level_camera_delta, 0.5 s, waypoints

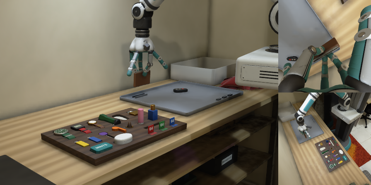R 11 265 1422, -1 100 1, -72 -1 69, 9, tips 0 -13 148, 113 -37 129, 7 10 148, -7 11 147, -112 -36 130. Base. Camera 1179, 0 24 97, 100 1 0

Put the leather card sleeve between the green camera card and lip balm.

R522486295499502499491t500510495i499500500m496493496r505492495l499499500 B500500500
